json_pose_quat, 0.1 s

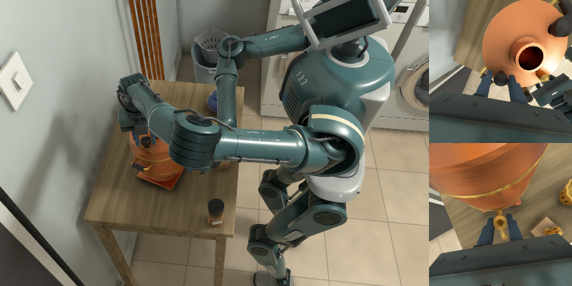R 391 137 109, 54 -8 -84, -15 -99 0, 27. L 514 184 246, 0 0 -100, -91 -43 0, 34. Base. Camera 160 772 1074, 15 -60 -79, -96 -26 2
{"right": {"position": [0.391, 0.137, 0.109], "rotation": [0.021, 0.956, -0.071, 0.283], "gripper": 0.027}, "left": {"position": [0.514, 0.184, 0.246], "rotation": [0.000, -0.844, 0.536, 0.001], "gripper": 0.034}, "base": [0.000, 0.000, 0.000]}

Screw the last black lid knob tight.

{"right": {"gripper": 0.023}, "left": {"rotation": [0.000, -0.844, 0.537, 0.001], "gripper": 0.032}}
